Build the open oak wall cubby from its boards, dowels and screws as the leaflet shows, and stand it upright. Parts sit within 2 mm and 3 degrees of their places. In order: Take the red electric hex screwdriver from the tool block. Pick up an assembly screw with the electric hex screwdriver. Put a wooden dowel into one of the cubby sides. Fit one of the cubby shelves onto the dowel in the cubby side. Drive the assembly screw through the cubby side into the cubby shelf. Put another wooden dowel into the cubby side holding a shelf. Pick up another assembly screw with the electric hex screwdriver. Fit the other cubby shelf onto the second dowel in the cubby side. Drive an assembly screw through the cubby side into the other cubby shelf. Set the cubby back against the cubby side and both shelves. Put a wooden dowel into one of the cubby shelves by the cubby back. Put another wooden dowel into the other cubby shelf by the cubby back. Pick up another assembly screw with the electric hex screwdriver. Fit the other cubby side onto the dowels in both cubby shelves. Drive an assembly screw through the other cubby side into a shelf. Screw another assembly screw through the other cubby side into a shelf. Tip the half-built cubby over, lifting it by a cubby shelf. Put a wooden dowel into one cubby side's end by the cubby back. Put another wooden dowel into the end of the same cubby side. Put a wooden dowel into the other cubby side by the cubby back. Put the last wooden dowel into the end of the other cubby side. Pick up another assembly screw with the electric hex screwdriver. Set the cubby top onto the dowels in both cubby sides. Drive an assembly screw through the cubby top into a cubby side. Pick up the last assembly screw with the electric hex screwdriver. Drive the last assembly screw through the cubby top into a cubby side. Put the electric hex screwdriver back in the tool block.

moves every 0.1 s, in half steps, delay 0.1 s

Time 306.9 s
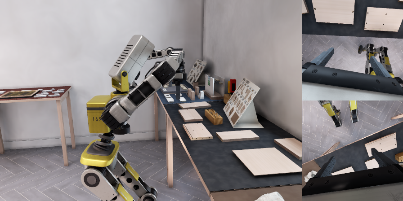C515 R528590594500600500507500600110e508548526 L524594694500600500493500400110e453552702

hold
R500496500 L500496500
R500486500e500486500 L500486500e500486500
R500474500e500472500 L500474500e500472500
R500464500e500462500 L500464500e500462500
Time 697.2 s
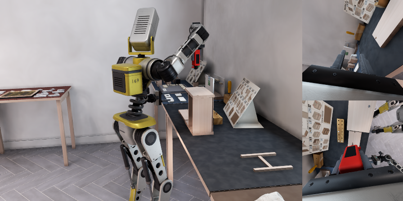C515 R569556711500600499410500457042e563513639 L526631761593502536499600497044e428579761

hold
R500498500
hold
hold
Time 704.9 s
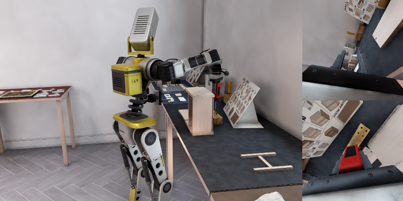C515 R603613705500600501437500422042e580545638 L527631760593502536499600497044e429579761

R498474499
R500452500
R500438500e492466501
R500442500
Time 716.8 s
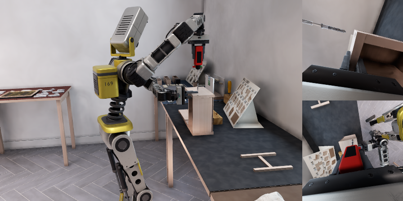C515 R561546635500600500401500489042e532508571 L563601651600500509500600500016e490596715

hold
R502498501
hold
hold
hold
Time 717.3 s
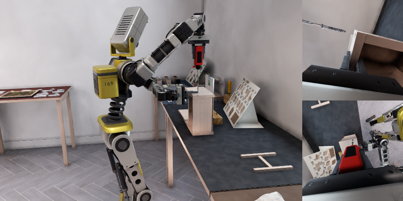C515 R561546635500600500401500489042e532509571 L563601651600500509500600500016e490596715

hold
R497508500
R497518500
R500522500
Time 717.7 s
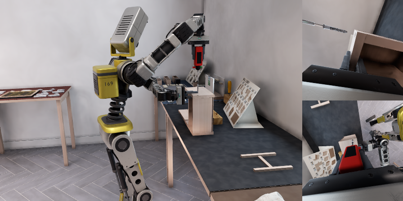C515 R560547635500600500401500489042e532509571 L563601651600500509500600500016e490596715

R498520499
R498516499
R500514500
hold
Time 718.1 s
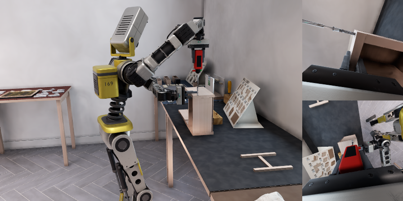C515 R560552635500600500401500489042e533510569 L563601651600500509500600500016e490596715

R500500500
hold
hold
R500508500
R500518500
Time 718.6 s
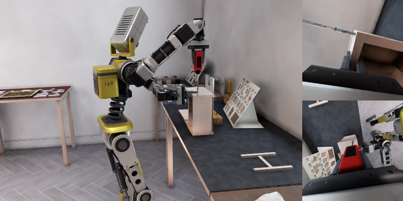C515 R561553635500600500401500489042e534511569 L563601651600500509500600500016e490596715

R500514500
hold
hold
R498500499
R498504499
